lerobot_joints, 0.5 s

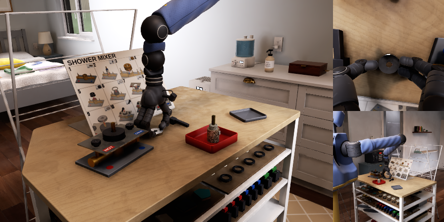R joints 99 23 -122 94 -60 7 75, 772 -92 5, 1 2 -100, 7 100 2, 48, tips 0 -36 159, 15 35 160, -15 34 160. Torso joints 740. Camera 233 694 420, 50 -80 -33, -85 -52 -4
{"j1.pos": 99.2, "j2.pos": 22.8, "j3.pos": -122.3, "j4.pos": 94.2, "j5.pos": -59.8, "j6.pos": 7.3, "j7.pos": 74.7, "grip.pos": 32, "thumb_x.pos": 0.0, "thumb_y.pos": -36.2, "thumb_z.pos": 158.6, "index_x.pos": 15.2, "index_y.pos": 34.6, "index_z.pos": 160.1, "middle_x.pos": -15.2, "middle_y.pos": 34.1, "middle_z.pos": 160.3, "t1.pos": 739.6}

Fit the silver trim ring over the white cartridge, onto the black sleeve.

{"j1.pos": 99.0, "j2.pos": 22.8, "j3.pos": -122.2, "j4.pos": 94.1, "j5.pos": -59.9, "j6.pos": 7.2, "j7.pos": 74.6, "grip.pos": 32, "thumb_x.pos": 0.0, "thumb_y.pos": -36.1, "thumb_z.pos": 158.2, "index_x.pos": 15.2, "index_y.pos": 34.1, "index_z.pos": 159.4, "middle_x.pos": -15.2, "middle_y.pos": 34.3, "middle_z.pos": 160.4, "t1.pos": 739.5}
